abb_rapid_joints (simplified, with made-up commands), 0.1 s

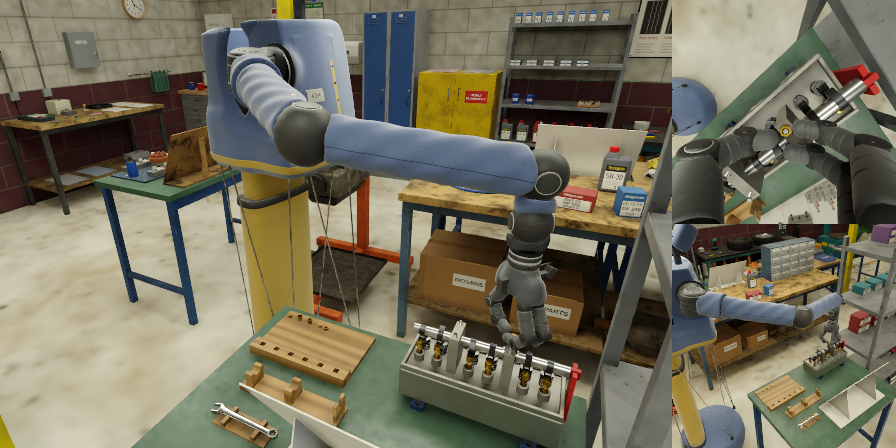R joints 82 34 -91 67 -82 -4 155, 928 -315 174, 0 1 -100, 85 -53 -1, 10, tips 0 -18 159, 15 19 161, -15 10 157. Torso joints 889. Camera 1124 -1098 763, -59 70 -41, 77 64 -2
MoveAbsJ [82.3,33.9,-91.1,66.8,-82.4,-3.6,155.0], v10, fine, tool0;
g_MoveTo 10.4;
Set_thumb [0.0,-18.3,158.6];
Set_index [15.2,18.9,161.1];
Set_middle [-15.2,10.3,157.3];
Set_torso [888.8];

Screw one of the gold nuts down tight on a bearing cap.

MoveAbsJ [82.5,33.8,-91.4,66.6,-82.3,-3.3,152.4], v20, fine, tool0;
g_MoveTo 12.7;
Set_thumb [0.0,-19.2,158.6];
Set_index [15.2,17.7,160.2];
Set_middle [-15.2,16.1,159.6];
